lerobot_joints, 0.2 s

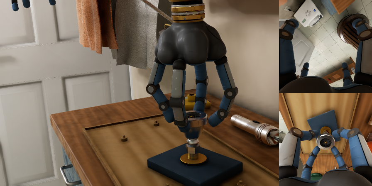R joints 42 96 -110 92 96 -70 84, 738 -253 123, 0 1 -100, 80 -60 0, 64, tips 0 -42 179, 42 0 179, 0 42 179, -42 0 179. L joints -29 104 75 140 -107 -93 -7, 383 452 349, 7 -4 -100, 27 -96 5, 195, tips 0 110 179, 110 0 179, 0 -110 179, -110 0 179. Torso joints 389. Camera 519 -906 355, 18 95 -26, 98 -20 -7
{"right_j1.pos": 42.2, "right_j2.pos": 96.5, "right_j3.pos": -109.5, "right_j4.pos": 91.6, "right_j5.pos": 96.3, "right_j6.pos": -69.9, "right_j7.pos": 84.1, "right_grip.pos": 33, "right_thumb_x.pos": 0.0, "right_thumb_y.pos": -42.3, "right_thumb_z.pos": 179.1, "right_index_x.pos": 41.8, "right_index_y.pos": -0.1, "right_index_z.pos": 179.0, "right_middle_x.pos": -0.1, "right_middle_y.pos": 41.8, "right_middle_z.pos": 178.9, "right_ring_x.pos": -41.6, "right_ring_y.pos": -0.1, "right_ring_z.pos": 179.4, "left_j1.pos": -28.9, "left_j2.pos": 103.7, "left_j3.pos": 74.9, "left_j4.pos": 139.6, "left_j5.pos": -107.3, "left_j6.pos": -92.6, "left_j7.pos": -6.5, "left_grip.pos": 100, "left_thumb_x.pos": 0.0, "left_thumb_y.pos": 109.8, "left_thumb_z.pos": 178.8, "left_index_x.pos": 109.8, "left_index_y.pos": 0.0, "left_index_z.pos": 178.8, "left_middle_x.pos": 0.0, "left_middle_y.pos": -109.9, "left_middle_z.pos": 178.8, "left_ring_x.pos": -109.9, "left_ring_y.pos": 0.1, "left_ring_z.pos": 178.8, "t1.pos": 389.5}

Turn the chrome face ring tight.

{"right_j1.pos": 42.3, "right_j2.pos": 95.8, "right_j3.pos": -108.8, "right_j4.pos": 91.3, "right_j5.pos": 95.9, "right_j6.pos": -70.8, "right_j7.pos": 60.4, "right_grip.pos": 33, "right_thumb_x.pos": 0.0, "right_thumb_y.pos": -42.3, "right_thumb_z.pos": 178.9, "right_index_x.pos": 41.7, "right_index_y.pos": -0.1, "right_index_z.pos": 178.6, "right_middle_x.pos": -0.2, "right_middle_y.pos": 42.2, "right_middle_z.pos": 178.9, "right_ring_x.pos": -41.7, "right_ring_y.pos": -0.1, "right_ring_z.pos": 179.3, "left_j1.pos": -29.0, "left_j2.pos": 103.8, "left_j3.pos": 74.7, "left_j4.pos": 139.5, "left_j5.pos": -107.5, "left_j6.pos": -92.6, "left_j7.pos": -6.5, "left_grip.pos": 100, "left_thumb_x.pos": 0.0, "left_thumb_y.pos": 109.8, "left_thumb_z.pos": 178.8, "left_index_x.pos": 109.9, "left_index_y.pos": 0.0, "left_index_z.pos": 178.8, "left_middle_x.pos": 0.0, "left_middle_y.pos": -109.9, "left_middle_z.pos": 178.8, "left_ring_x.pos": -109.9, "left_ring_y.pos": 0.1, "left_ring_z.pos": 178.8, "t1.pos": 388.2}
